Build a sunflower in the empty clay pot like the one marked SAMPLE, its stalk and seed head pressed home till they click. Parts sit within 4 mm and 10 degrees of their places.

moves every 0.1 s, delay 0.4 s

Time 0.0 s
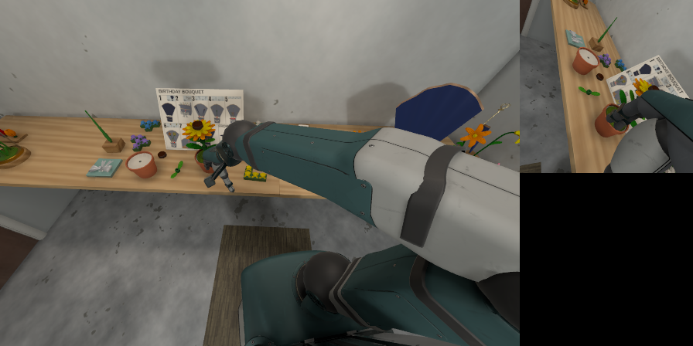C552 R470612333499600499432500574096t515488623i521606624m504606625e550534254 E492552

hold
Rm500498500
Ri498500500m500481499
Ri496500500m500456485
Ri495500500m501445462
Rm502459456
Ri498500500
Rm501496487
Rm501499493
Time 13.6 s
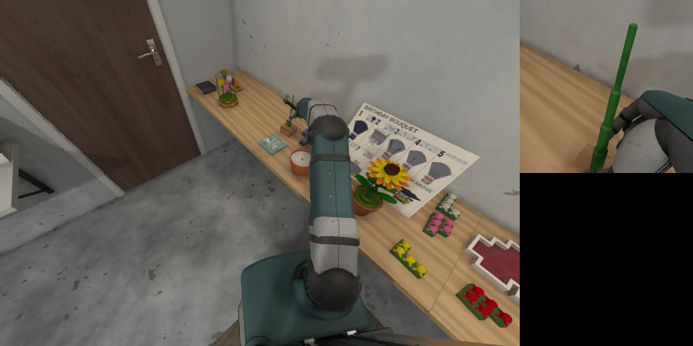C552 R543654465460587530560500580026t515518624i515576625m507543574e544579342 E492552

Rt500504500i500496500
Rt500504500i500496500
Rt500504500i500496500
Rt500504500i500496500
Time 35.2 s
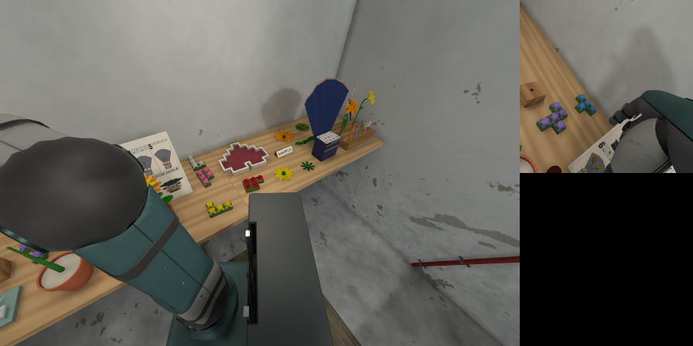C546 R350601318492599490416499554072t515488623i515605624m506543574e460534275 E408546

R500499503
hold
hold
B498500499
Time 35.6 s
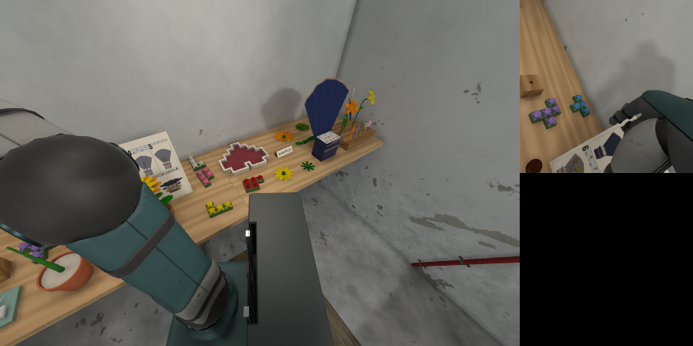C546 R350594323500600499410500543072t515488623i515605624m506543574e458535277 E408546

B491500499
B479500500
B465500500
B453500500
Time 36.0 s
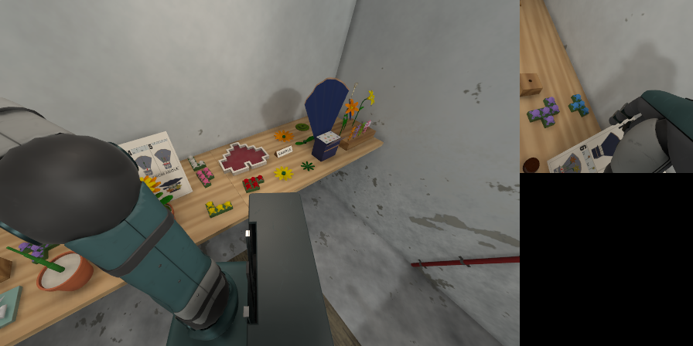C546 R350594324500600500410500543072t515488623i515605624m506543574e458535277 E408546

B444500500
B438500500
B436500499
B437500499
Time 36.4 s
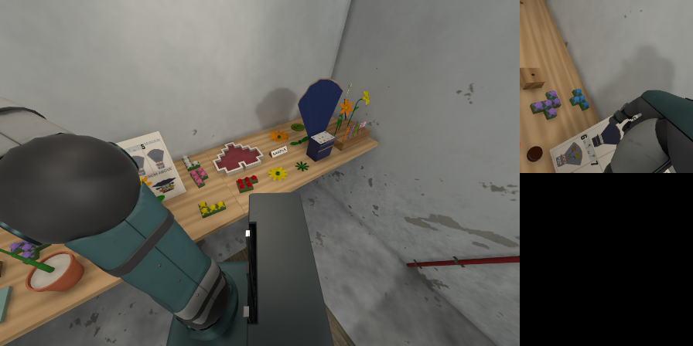C546 R350594324500600500410500543072t515488623i515605624m506543574e455535277 E408546

B441500500
B448500500
B458500500
B470500500
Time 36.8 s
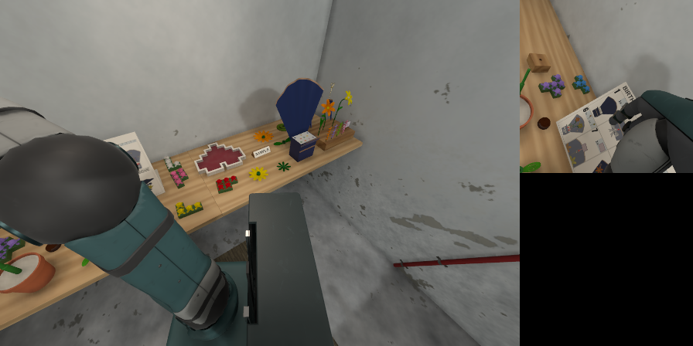C546 R350593324500600500410500543072t515488623i515605624m506543574e454535277 E408546

B485500500
B496500497
B500500491
B500500481
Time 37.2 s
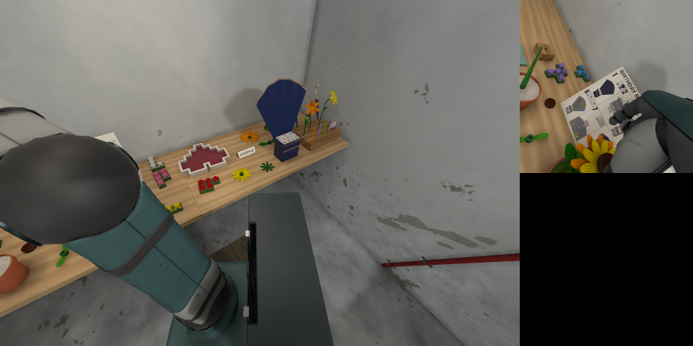C546 R350593324500600500410500543072t515488623i515605624m506543574e457535277 E408546

B500500471
R500500501 B501500461
B501500453
R500500501 B500500445
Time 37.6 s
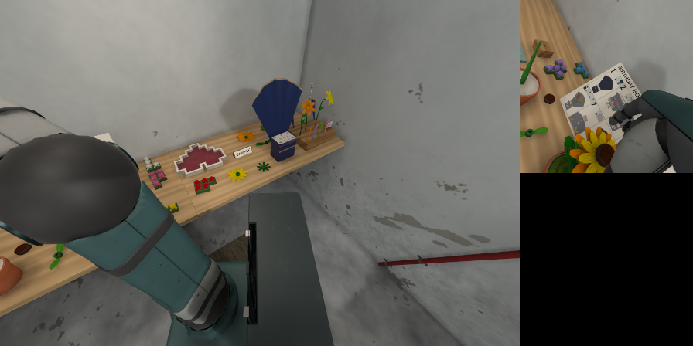C546 R350594324500600500410500543072t515488623i515605624m506543574e458535277 E408546

R501500501 B500500438
B500500431
R500500501500500500500 B500500426
B500500422
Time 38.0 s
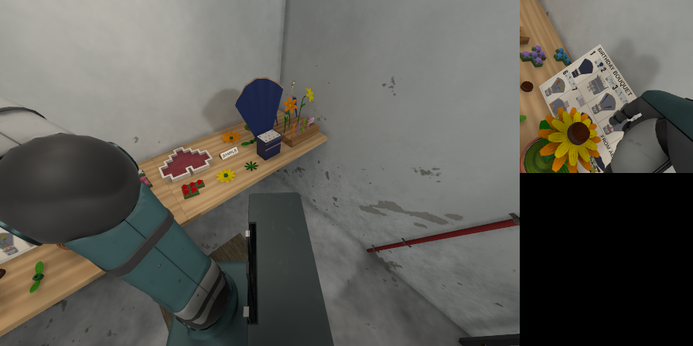C546 R350594324500600500410500543072t515488623i515605624m506543574e458535276 E408546

B500500419
B500500417
B500500416
B500500416
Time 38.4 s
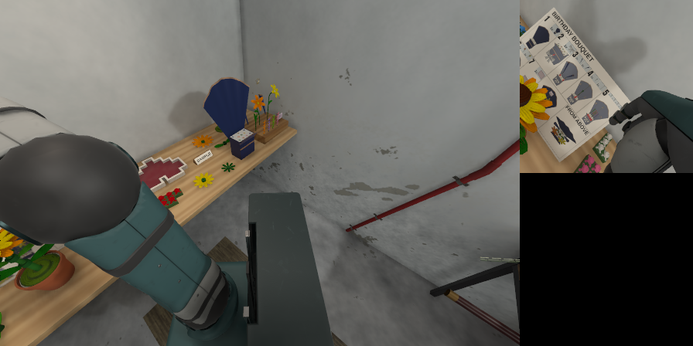C546 R350594325500600500410500543072t515488623i515605624m506543574e457535276 E408546

B500500418
B500500421
B500500424
B500500430
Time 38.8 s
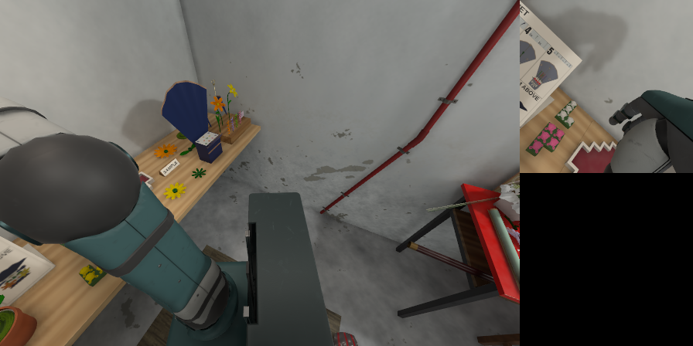C546 R350594324500600500410500543072t515488623i515605624m506543574e457535276 E408546

B500500436
R500500500 B500500442
B500500450
B500500458
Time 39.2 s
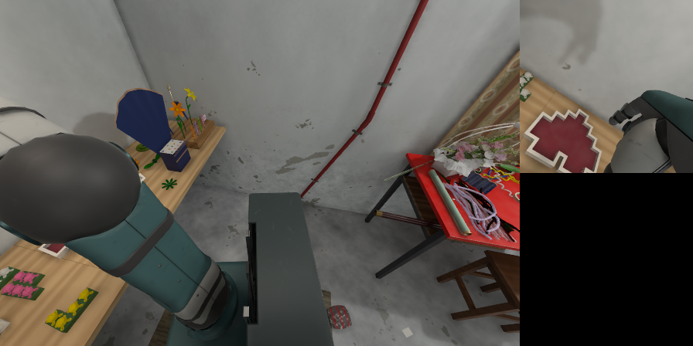C546 R350594324500600500410500543072t515488623i515605624m506543574e457535276 E408546

B500500467
R500500499 B500500477
B500500487
R500500499
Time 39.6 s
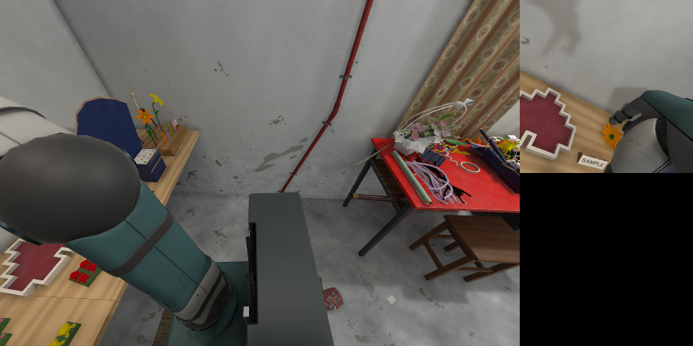C546 R350594324500600500410500543072t515488623i515605624m506543574e458535277 E408546

hold
hold
R500500500 B500500500
R500501500
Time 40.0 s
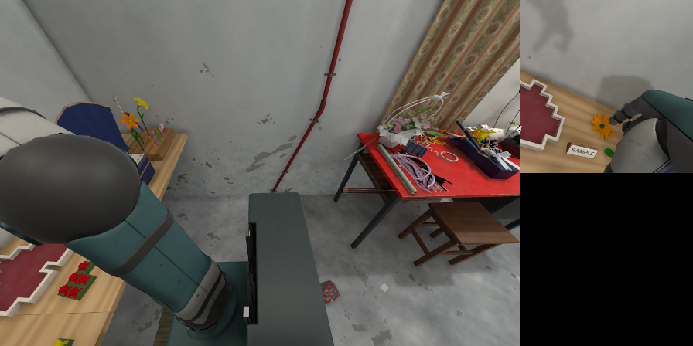C546 R350594324500600500410500543072t515488623i515605624m506543574e458535277 E408546

R500504500e500505500
R500510500e500510500
R500516500e500516500
R500520500e500519500
R500524500e500521500
R500526500e500521500
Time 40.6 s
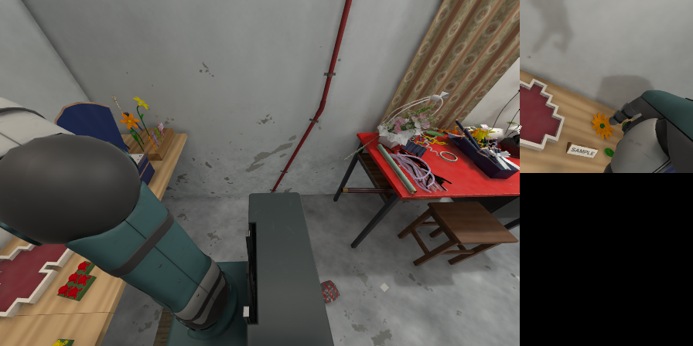C546 R350594324500600500410500543072t515488623i515605624m506543574e458535277 E408546

R500524500e500521500
R500521500e500521500
R500520500e500521500
R500520500e500521500
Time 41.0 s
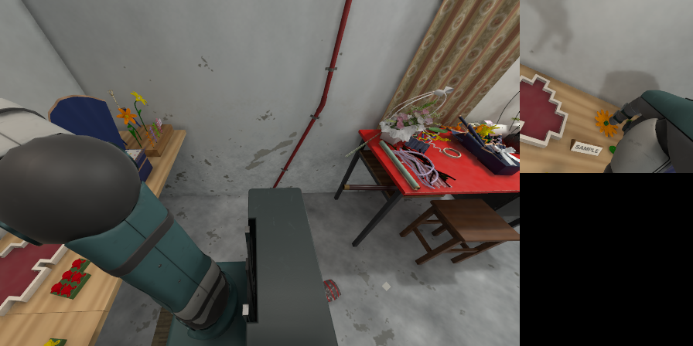C546 R350595324500600500410500543072t515488623i515605624m506543574e457535277 E408546

R500521500e500521500
R500521500e500521500
R500521500e500521500
R500521500e500521500
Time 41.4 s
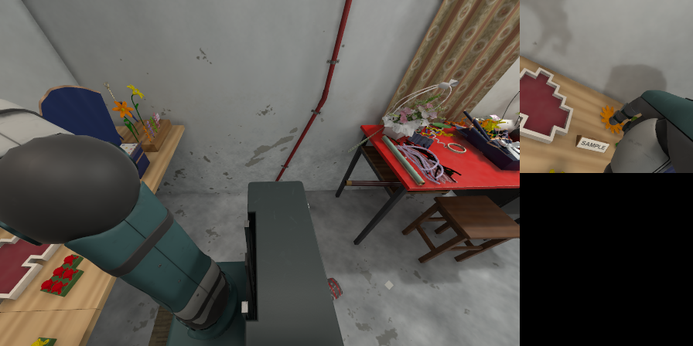C546 R350595324500600500410500543072t515488623i515605624m506543574e457535277 E408546

R500521500e500521500
R500521500e500521500
R500521500e500521500
R500520500e500521500
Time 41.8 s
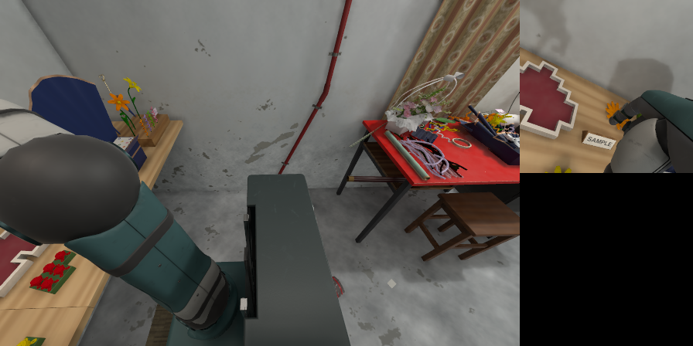C546 R350596324500600500410500543072t515488623i515605624m506543574e457536277 E408546

R500520500e500521500
R500520500e500521500
R500521500e500521500
R500520500e500521500
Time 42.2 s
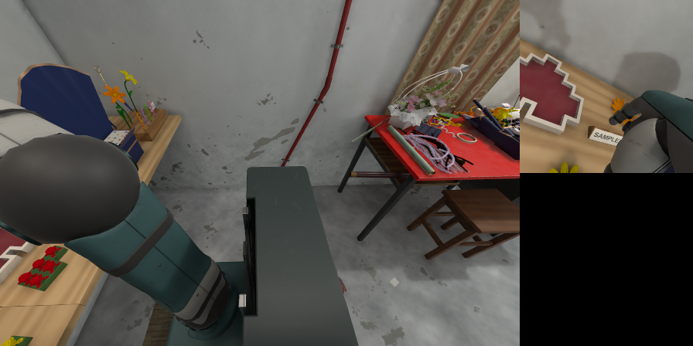C546 R350596324500600500410500543072t515488623i515605624m506543574e457535277 E408546

R500517500e501521500
R500512500e501518500
Re501510500
R500501500
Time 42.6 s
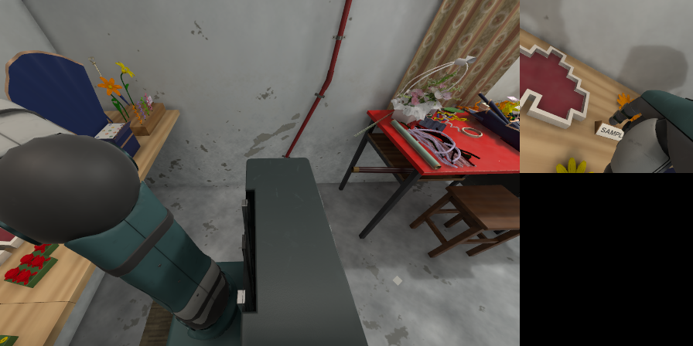C546 R350595324500600500410500543072t515488623i515605624m506543574e457535277 E408546

hold
hold
hold
hold
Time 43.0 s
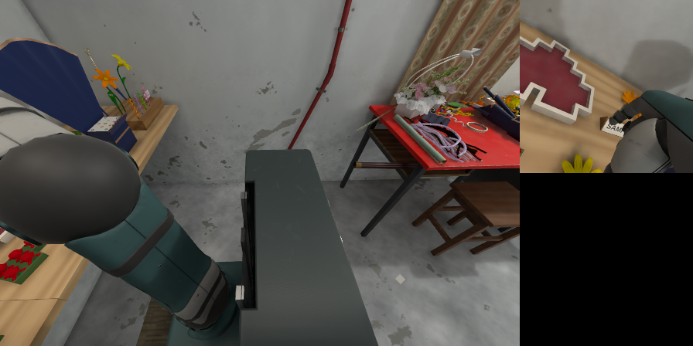C546 R350594324500600500410500543072t515488623i515605624m506543574e458535277 E408546

E511500
E533501
E565502
E597504
E626505
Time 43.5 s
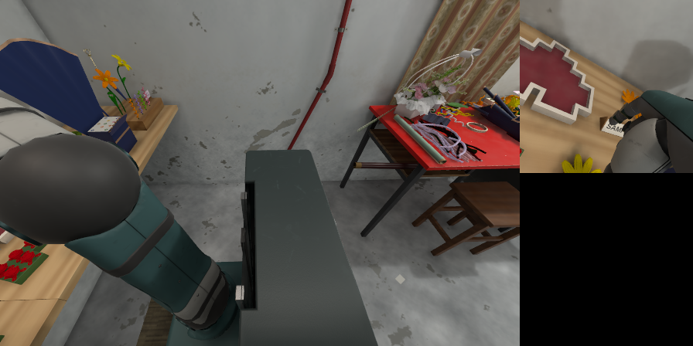C546 R350594324500600500410500543072t515488623i515605624m506543574e458535277 E408546

E646505
E658505
E659506
E650506
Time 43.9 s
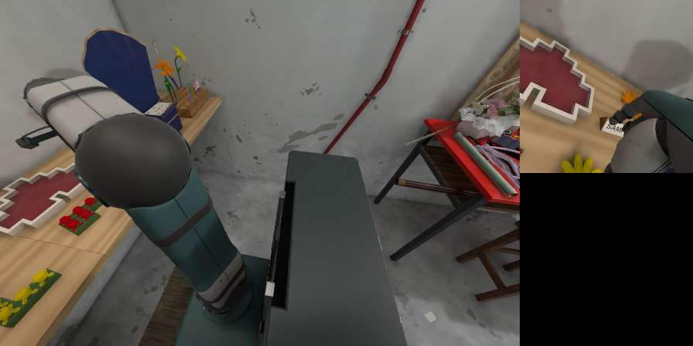C547 R382594362500600500425500566072t515488623i515605624m506543574e472535287 E424546

E630505
E603504
E569502
hold
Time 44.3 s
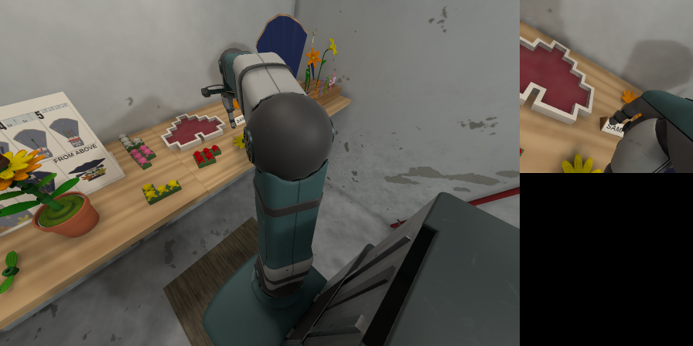C548 R488593406500600500481500598072t515488623i515605624m506543574e513534292 E462548

hold
hold
hold
hold
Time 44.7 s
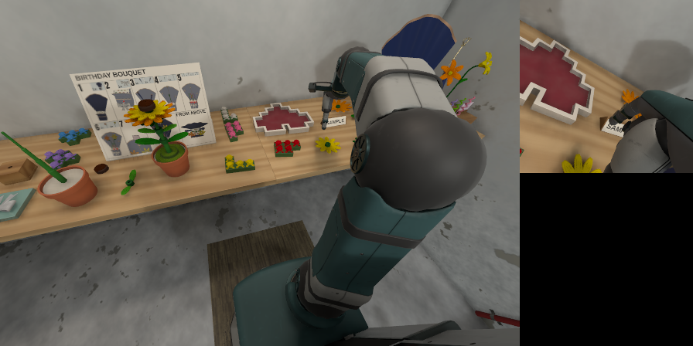C549 R558593397500600500522500598072t515488623i515605624m506543574e537534282 E485549

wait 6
B502500500
B510500500
B523500500
B537500500
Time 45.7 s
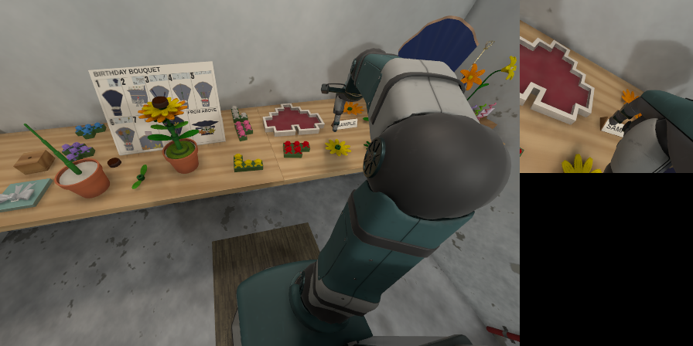C549 R568593394500600500527500596072t515488623i515605624m506543574e540534280 E488549

B548500500
B556500500
B562500500
B564500500
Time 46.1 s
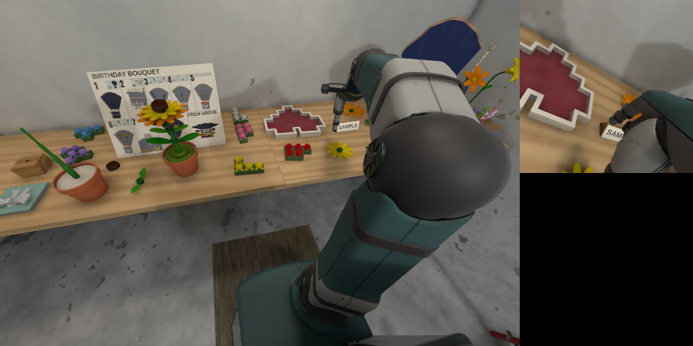C549 R568593394500600500527500596072t515488623i515605624m506543574e540534278 E488549

B563500499
B558500499
B550500500
B541500500
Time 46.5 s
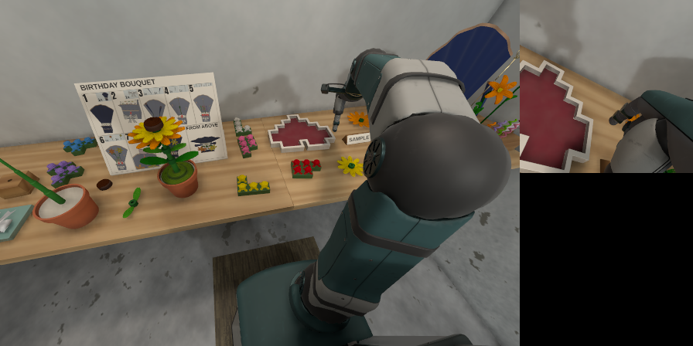C549 R568593394500600500527500596072t515488623i515605624m506543574e540534276 E488549

B528500500
B514500500
hold
hold
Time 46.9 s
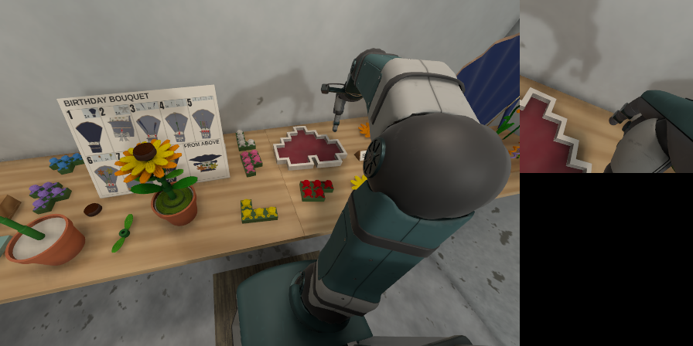C549 R568593394500600500527500596072t515488623i515605624m506543574e540534277 E488549

hold
hold
hold
hold
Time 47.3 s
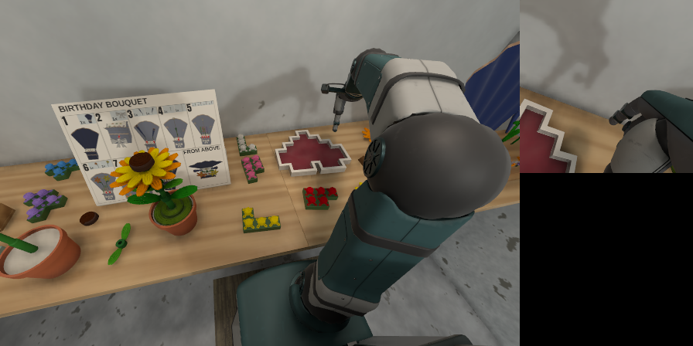C549 R568593394500600500527500596072t515488623i515605624m506543574e540534280 E488549

hold
R501500501
R506502503499497497500
R513504507499494494500
R521507512498491491500
R526508514498489489500
R529509515498488488500
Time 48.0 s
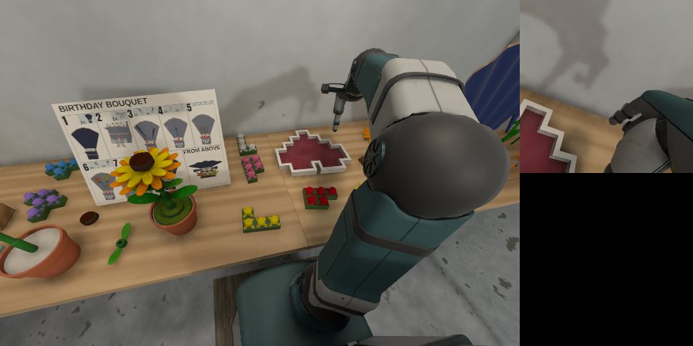C549 R568593394500600500527500596072t515488623i515605624m506543574e540534280 E488549

R530509515499488487500
R532510516500488486500
R533510516500488486500
R534511517501489486500
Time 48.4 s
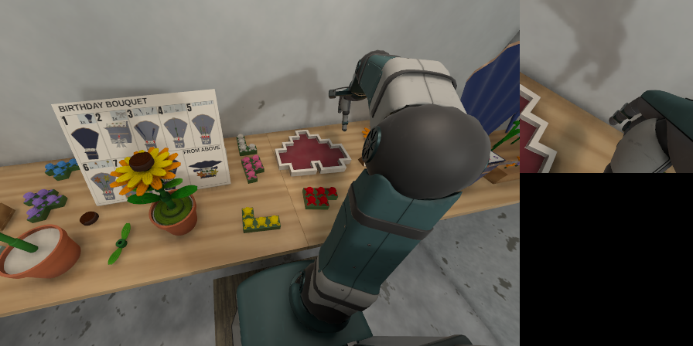C549 R576595398512599498515500599072t515488623i515605624m506543574e542535286 E488549

R537511517502490485500
R541512518502491485500
R546514518502492484500
R549515518503494485500
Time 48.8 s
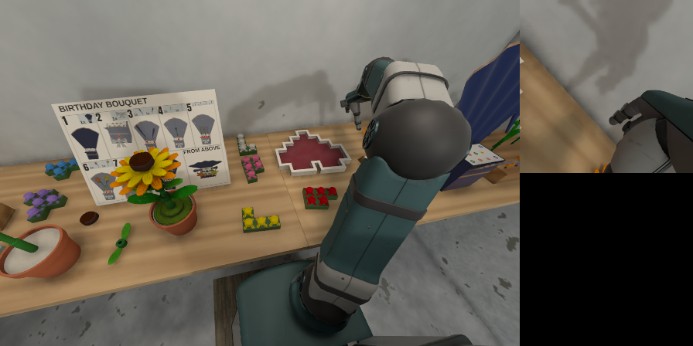C549 R591600406533594501495500600072t515488623i515605624m506543574e546538294 E488549

R551514516503496487500
R552513515503499488500
R553513514503500490500
R553513512502501492500
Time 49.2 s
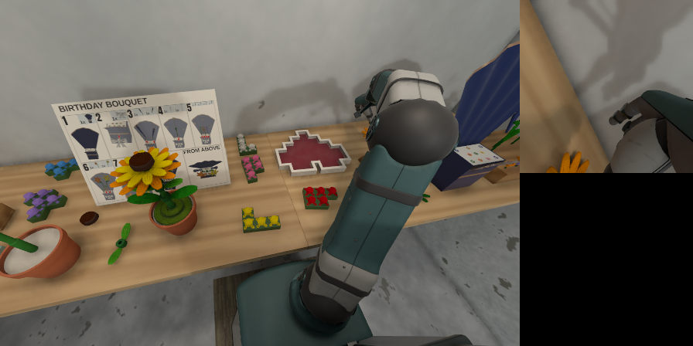C549 R610605414552585509483501599072t515488623i515605624m506543574e552542302 E488549

R554513511501503493500
R554512509502504495500
R552511508502504496500
R543508506501503497500
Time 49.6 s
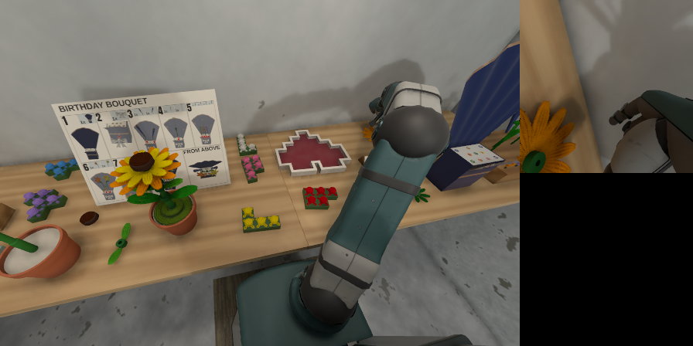C549 R632610421565575512481500598072t515488623i515605624m506543574e561549311 E488549

R531507504501502498500
R516503501
hold
R501499500500500500500
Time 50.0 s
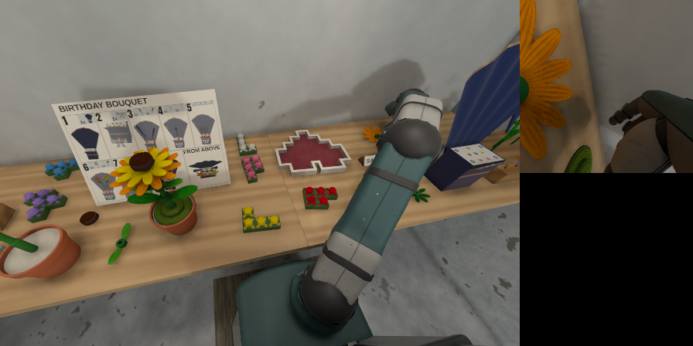C549 R654615424570571510486500599072t515488623i515605624m506543574e572560319 E488549

R500500500500500500500
hold
hold
hold
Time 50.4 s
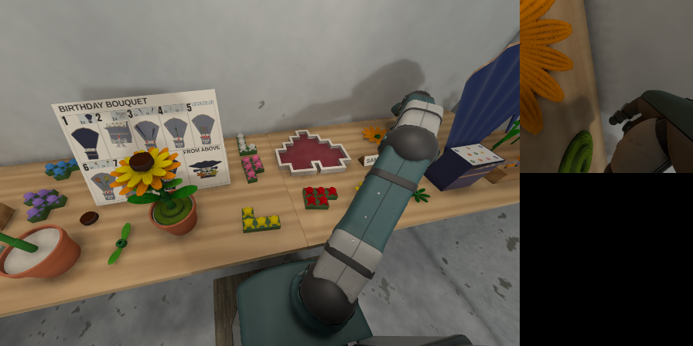C549 R660616425571570509488500599072t515488623i515605624m506543574e576566322 E488549

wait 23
R508503502
R515506505500501500500
R520509507500502500500
R521510506
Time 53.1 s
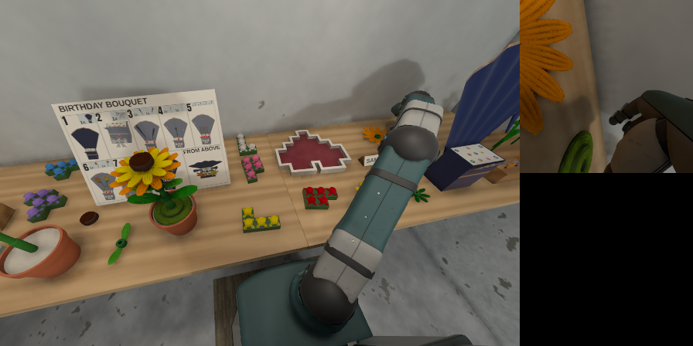C549 R660616425571570509488500599072t515488623i515605624m506543574e576566322 E488549

R521512506500502500500
R518514506
R511515504
R505513501
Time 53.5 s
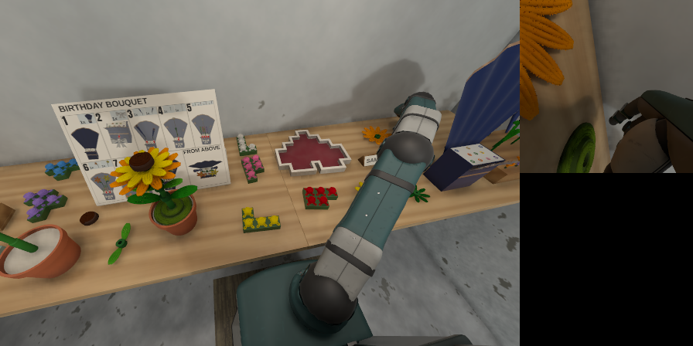C549 R666619427571570507490500599072t515488623i515605624m506543574e580571324 E488549

R501507500
hold
R500501500
hold
